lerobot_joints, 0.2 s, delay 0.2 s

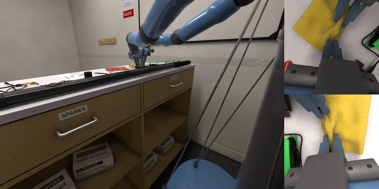R joints 11 59 43 18 -102 -100, 722 -271 919, 4 29 -95, 100 4 5, 11. L joints -28 60 36 19 -68 -44, 710 -200 921, 26 -49 -83, -93 -37 -7, 4. Torso joints 598. Camera -40 567 1041, 64 -69 -34, -74 -67 -2
{"right_j1.pos": 10.9, "right_j2.pos": 58.6, "right_j3.pos": 42.6, "right_j4.pos": 17.6, "right_j5.pos": -101.9, "right_j6.pos": -100.1, "right_grip.pos": 11, "left_j1.pos": -28.2, "left_j2.pos": 59.5, "left_j3.pos": 36.4, "left_j4.pos": 19.3, "left_j5.pos": -68.3, "left_j6.pos": -43.8, "left_grip.pos": 4, "t1.pos": 598.5}

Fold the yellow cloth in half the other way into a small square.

{"right_j1.pos": 10.9, "right_j2.pos": 59.0, "right_j3.pos": 40.4, "right_j4.pos": 17.5, "right_j5.pos": -100.9, "right_j6.pos": -100.4, "right_grip.pos": 7, "left_j1.pos": -27.8, "left_j2.pos": 61.7, "left_j3.pos": 32.4, "left_j4.pos": 19.8, "left_j5.pos": -67.0, "left_j6.pos": -44.9, "left_grip.pos": 34, "t1.pos": 597.9}
